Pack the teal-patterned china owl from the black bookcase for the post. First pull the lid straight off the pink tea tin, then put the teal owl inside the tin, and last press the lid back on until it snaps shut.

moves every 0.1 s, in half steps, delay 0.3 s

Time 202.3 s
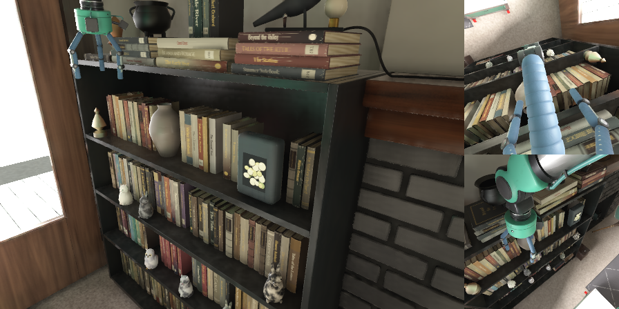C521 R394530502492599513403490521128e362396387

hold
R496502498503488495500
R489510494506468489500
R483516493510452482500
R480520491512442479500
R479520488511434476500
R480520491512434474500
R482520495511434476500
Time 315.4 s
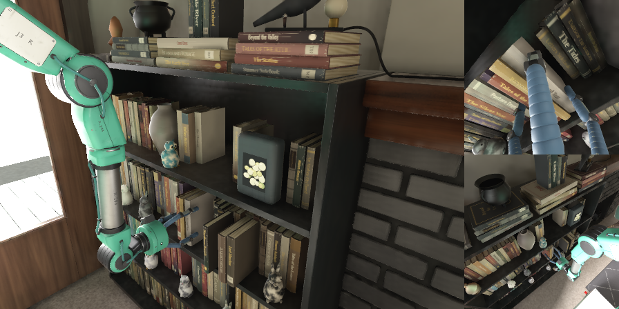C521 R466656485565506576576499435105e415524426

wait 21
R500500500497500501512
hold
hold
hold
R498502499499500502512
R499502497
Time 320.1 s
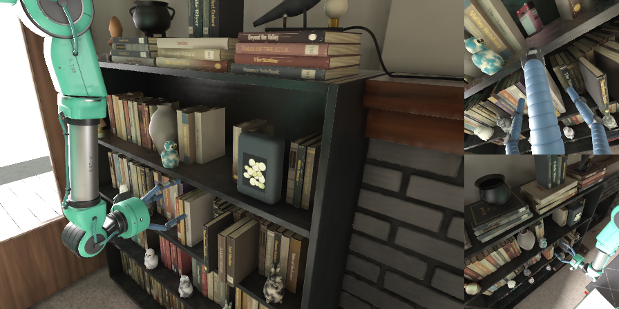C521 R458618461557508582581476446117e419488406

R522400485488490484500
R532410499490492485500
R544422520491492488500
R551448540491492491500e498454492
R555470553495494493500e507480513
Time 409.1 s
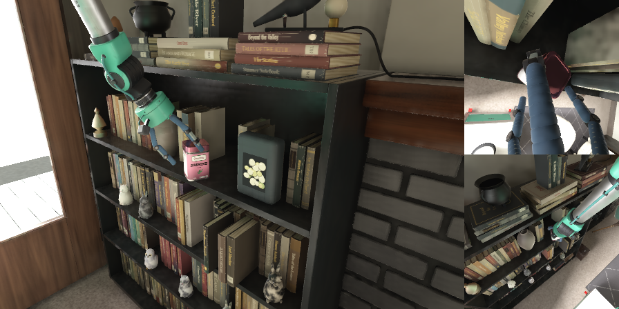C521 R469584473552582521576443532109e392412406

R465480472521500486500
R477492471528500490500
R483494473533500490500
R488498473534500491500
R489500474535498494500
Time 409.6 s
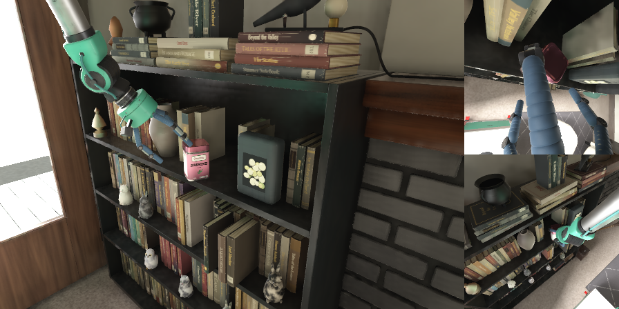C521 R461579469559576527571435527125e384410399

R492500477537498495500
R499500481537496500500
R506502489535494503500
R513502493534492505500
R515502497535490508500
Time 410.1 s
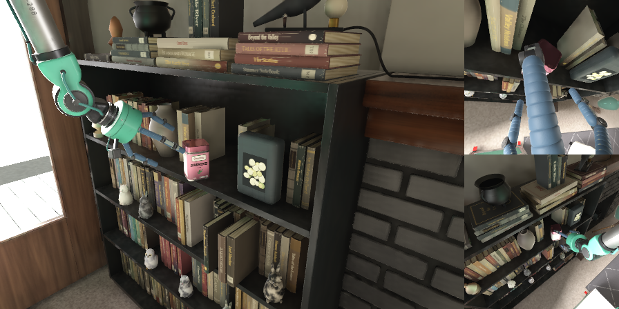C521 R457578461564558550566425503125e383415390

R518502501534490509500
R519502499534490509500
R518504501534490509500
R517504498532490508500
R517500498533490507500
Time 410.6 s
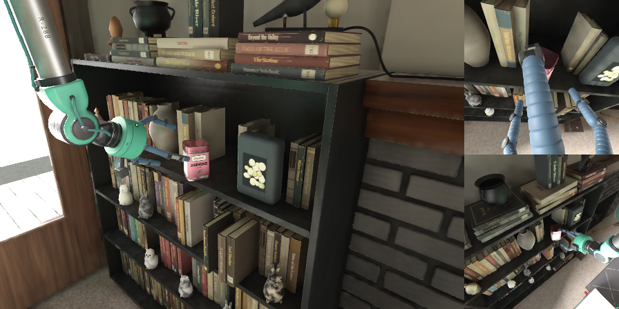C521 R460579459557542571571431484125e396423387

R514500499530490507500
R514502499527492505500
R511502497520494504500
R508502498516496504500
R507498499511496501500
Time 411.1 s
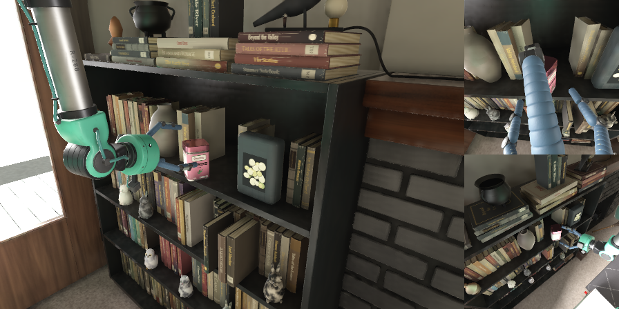C521 R464579459547523585578444472125e412436385

hold
hold
hold
R511508522502498501500
R522516546
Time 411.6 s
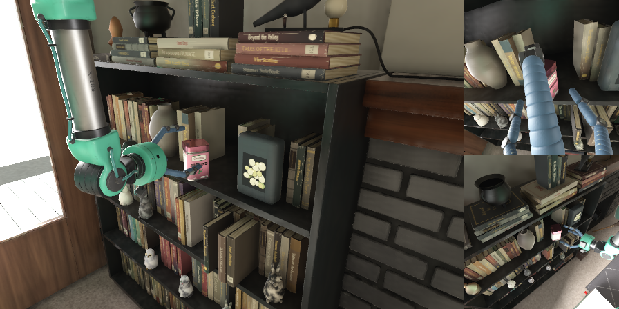C521 R466580459542514590581450469125e420443384

R526516553500498500500
R521510546498498499500
R518504542
R518500542
R517498536
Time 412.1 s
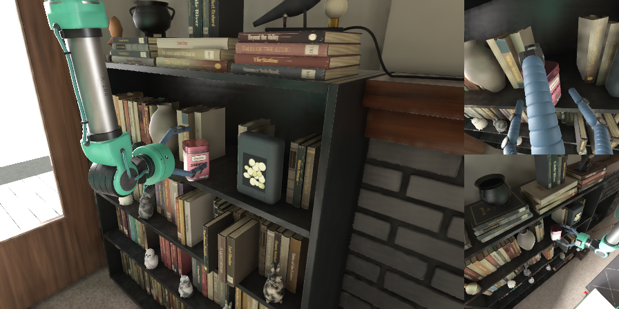C521 R470582467541513590582451470125e422447389

R514500533
R509500521e504504514
Re504500505
R501498498
R498502499500500500475
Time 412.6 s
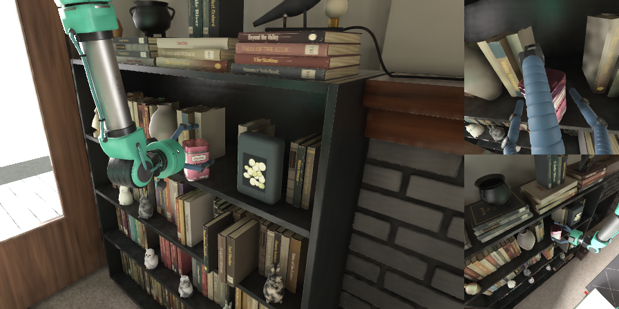C521 R475583477541513590582450471125e422449395

hold
hold
hold
hold
hold
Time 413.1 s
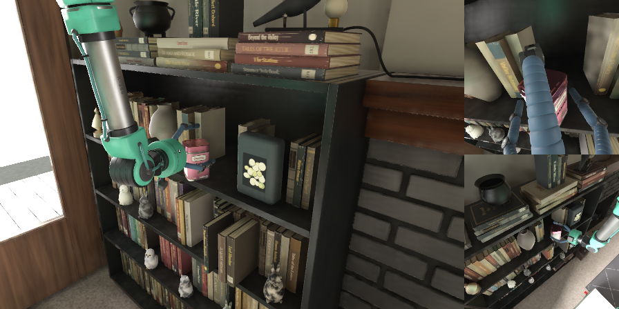C521 R475583478541513590582450470125e422449396

hold
hold
R500500500
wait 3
R507488504
R515478510
R531480519500502500500
R538488526
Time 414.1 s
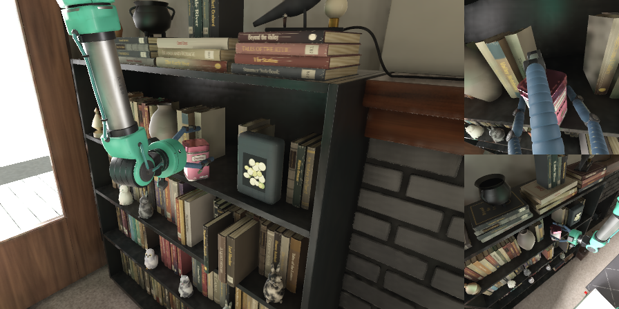C521 R475583478541513590582451470107e422449396

R537496525500504500500
R529498518
R516498509
hold
R500496500
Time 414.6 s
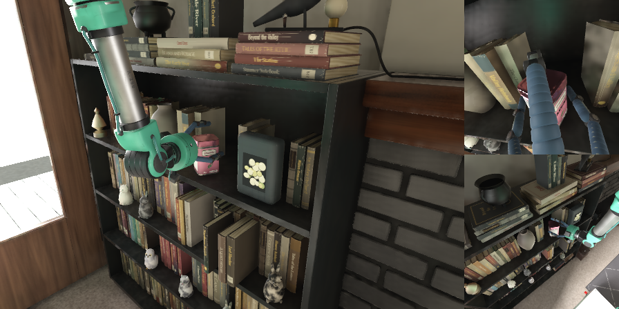C521 R484580484542513590581451469107e423448396

hold
hold
hold
hold
R498496499
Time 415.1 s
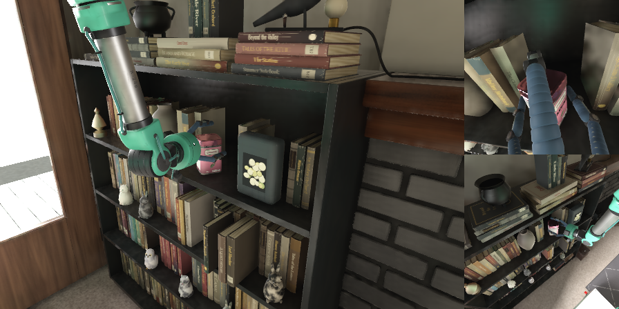C521 R485580484543513589581451469107e423448397

hold
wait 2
R524498515
R548498533
R561500552
R559500559
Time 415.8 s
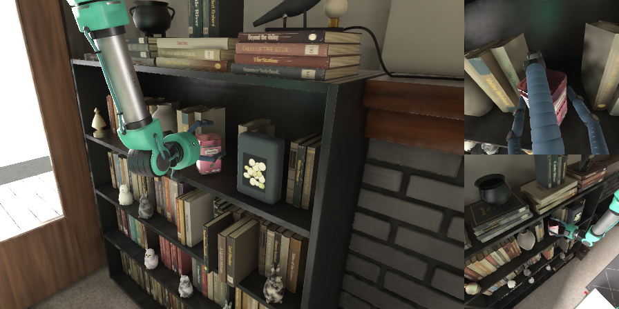C521 R485580484543513589581451469107e423448397

R557498566
R558500566
R552496563
R545498559
R539498553
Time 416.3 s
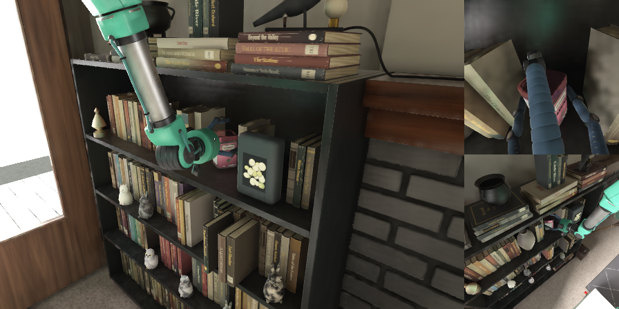C521 R500581498542513590581451469107e428454403

R535500549
R533498548
R531500547
R525500541
R519500531
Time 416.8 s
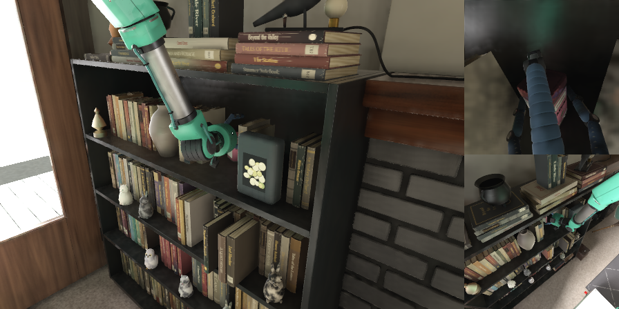C521 R512581514542513590581451469107e431460409

R513508518
R507512508
R502508501
R498502499
hold
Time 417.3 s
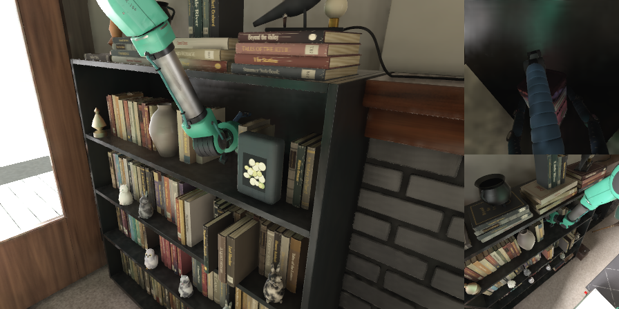C521 R519582524542513590581451469107e433465414

hold
R500498500500500500500
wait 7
R500500500500500500510
R500500500500500500509
hold
hold
hold
R498500499
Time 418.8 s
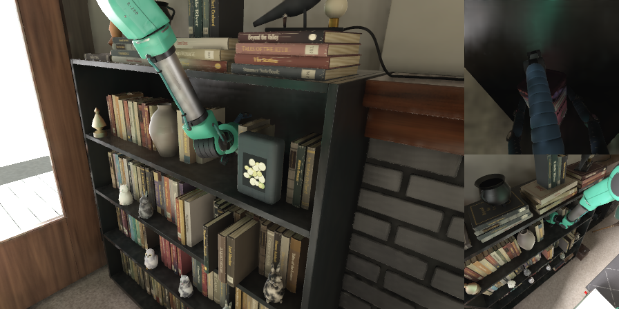C521 R519583525543513590581451468109e433466415

R495502493
R487500477
R477498462500500500486
R472494455
R467492452
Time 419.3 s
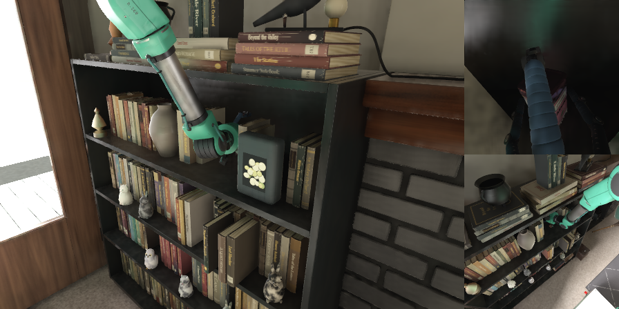C521 R519583524543513590581451468117e433466414

R457488440
R448486428
R440486422
R436492422
R431492421
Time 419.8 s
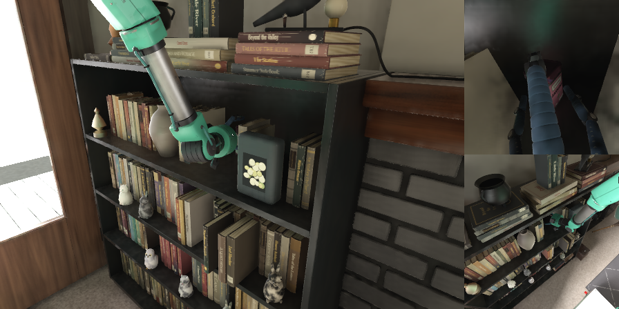C521 R510582511543513589581451468102e430459408

R431492421
R432492420
R436488422496500498500
R452474426486500497500
R470458434475502495500
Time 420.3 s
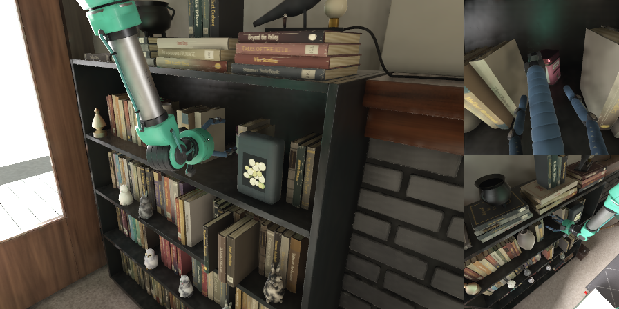C521 R494579492543513589581451468102e424449398

R486450442469502494500
R494446449465504492507
R506448451463504493500
R521450454463504493500
R547456460464502491500
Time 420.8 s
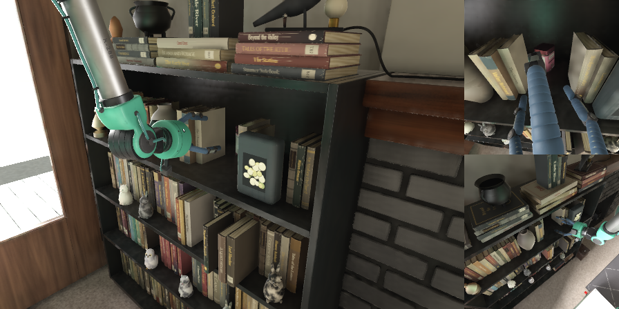C521 R481572472545523586579445474102e412432385

R567464469466502491500
R573468474471502491500
R566476479474502493500
R557480483481502494500
R541486488485502494500
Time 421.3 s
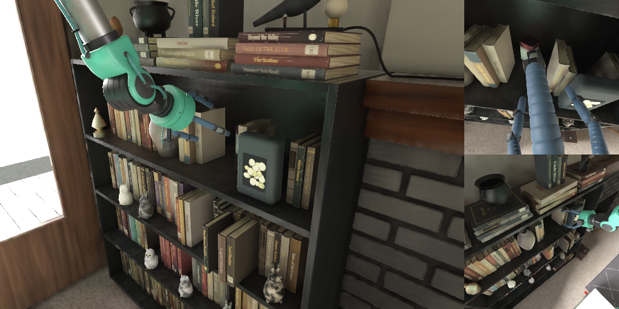C521 R490559459550547572573432494109e397414373

R522490494
hold
hold
hold
R506502515504500497495
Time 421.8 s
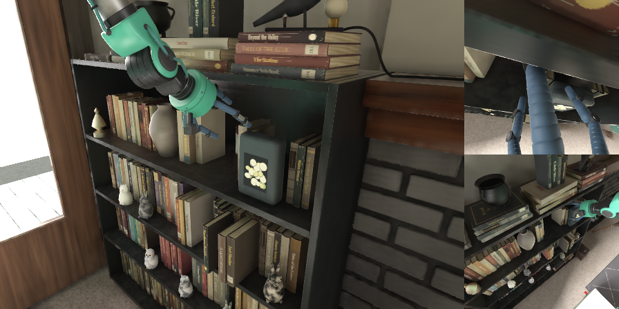C521 R502554455554555564569428504109e396411371

R514504528508498493500
R523510538509498491500
R531510540510498490500
R534520542
R535524540503500499500
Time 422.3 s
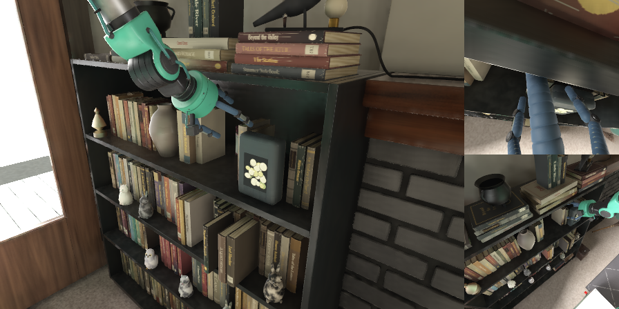C521 R504555458555552566567426503109e398413373

R532528538498500504500
R531530535494500506500
R529530534492500507500
R525530530489500508500
R521530525492502507500
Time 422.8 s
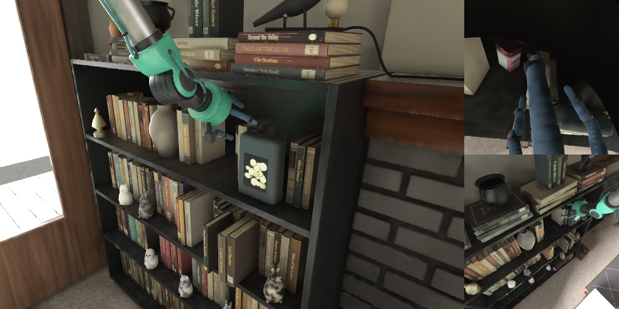C521 R513561469555548568565424501104e408421380

R520530522493502505500
R514526517494500503500
R509514512
R504508505499500502500
hold
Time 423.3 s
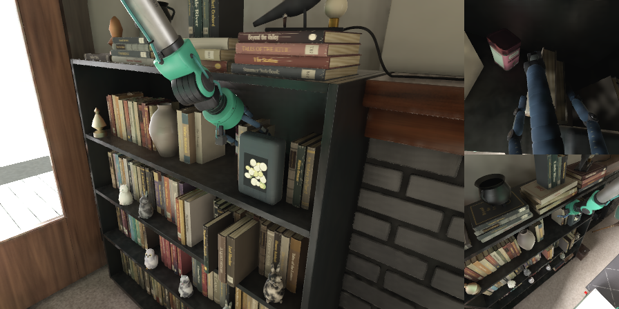C521 R520569477552557563570429506104e415427388

hold
hold
R501500498500500500468
R501502498
R501502498
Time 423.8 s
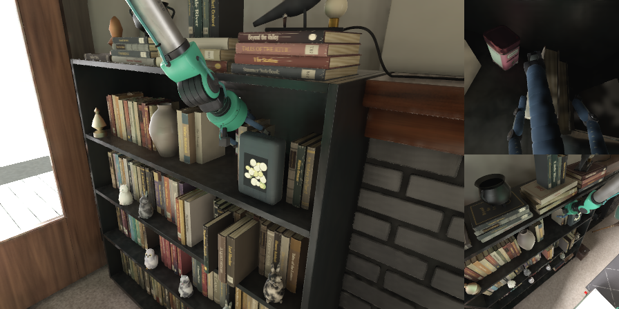C521 R521572478552558563571430507104e417428389

hold
hold
hold
hold
hold
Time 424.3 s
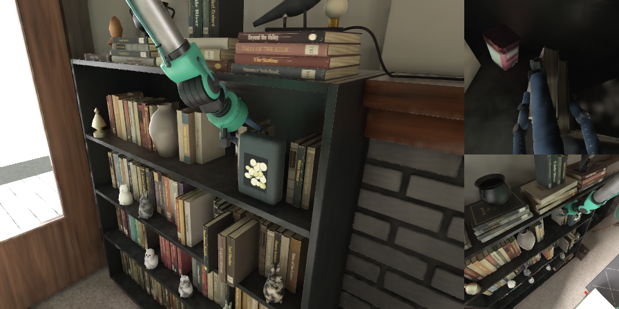C521 R522572478552558563571430507082e417428389

R495496504
R488490509
R478490515
R475490516
R474490513501502498500
R474492511
R477500508
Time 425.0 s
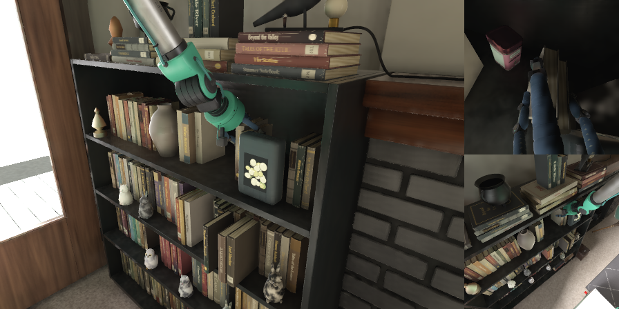C521 R519572480552559563571430507081e415428390

R487500502
hold
R496498498
R498498499500502500500
hold
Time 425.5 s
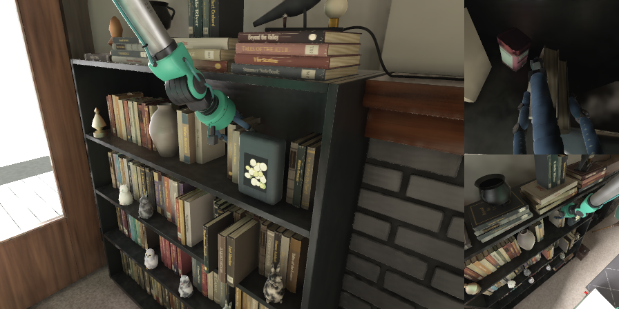C521 R513572483552558562571430506081e412427391

hold
hold
R498500499
R500504500500500500524
hold
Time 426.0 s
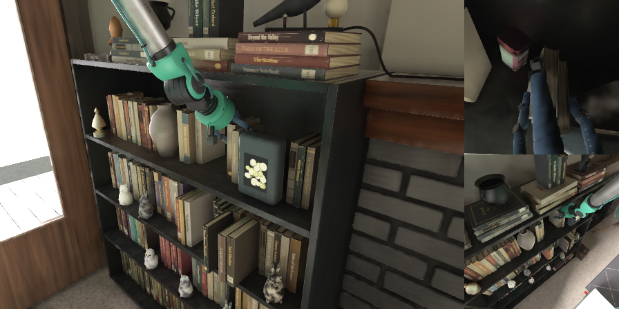C521 R513572482553558562571429506081e411427391

hold
hold
hold
hold
hold
R498500499
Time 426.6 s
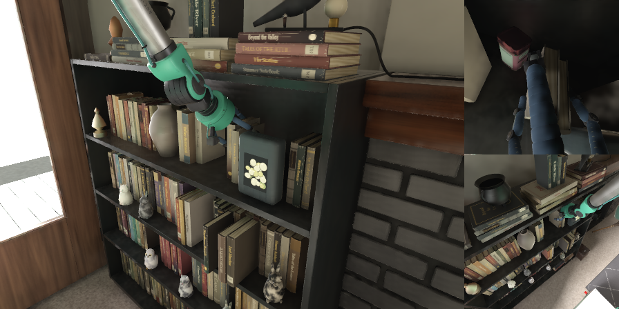C521 R513572483553558562571430506105e412428391

hold
R497498501
R497496501
R496488495503500499500
R494480490
R488474484504500497500
R483468481506500494500
R478468474508500493500
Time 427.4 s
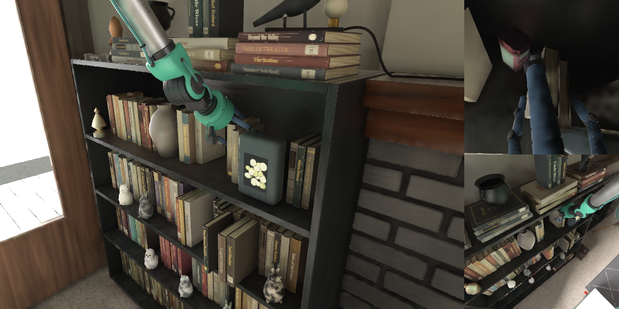C521 R513571482553558562570429506105e411427391

R475466470509500491500
R473468467509500491500
R471468466508500493500
R468468462506500497500
R467472461
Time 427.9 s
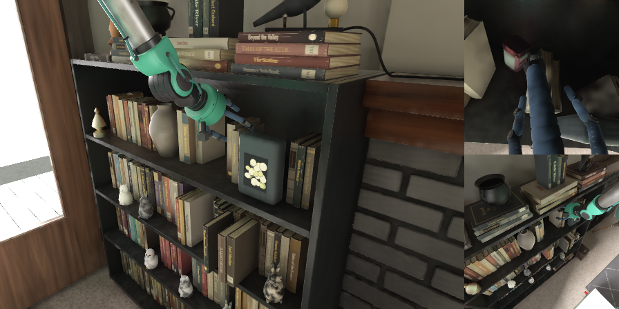C521 R507563476556551565567426501105e405422385

R465478460496500503500
R468486462492500507500
R481492476
R493498492496500503500
hold
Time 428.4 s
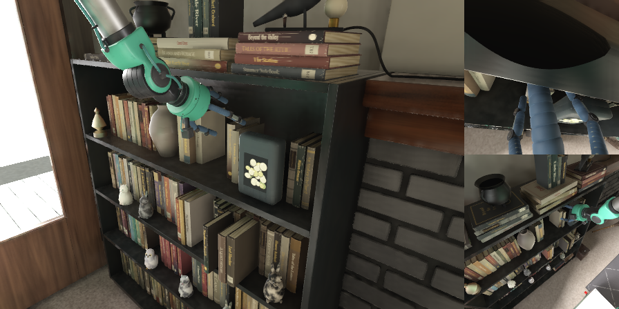C521 R498556466557547567565424499105e395416376

hold
R477506483508502498500e499502497
R452518467517504498523e497506494
R434534459524506497500
R429550463530508500500
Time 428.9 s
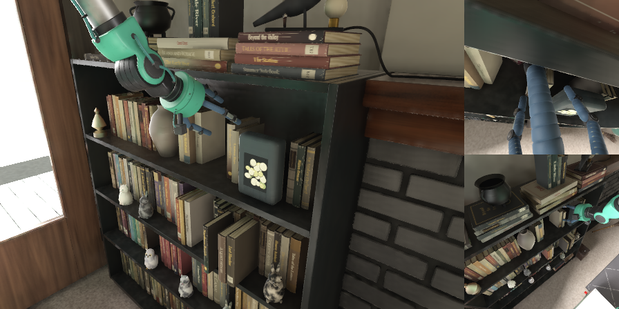C521 R496555463556551565567425501105e393413374

R435570478531508506500
R445584493529508509500
R452594504528508511500
R454594505528508511500
R452594504530506512500
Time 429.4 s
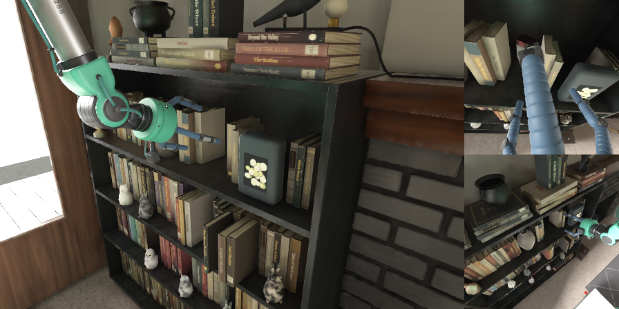C521 R480566454560536571567428480128e396420376

R454594505530506512500
R456596506528508511500
R457594508527508513500
R462596511525506513500
R468598512525504513500
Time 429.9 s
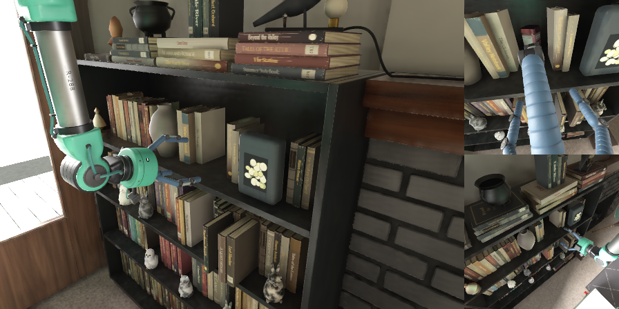C521 R469588455562525575572442460128e410447392

R473598517524504515500
R476600519522504514500
R480598521519504515500
R481600522518502517500
R483596523518502517500
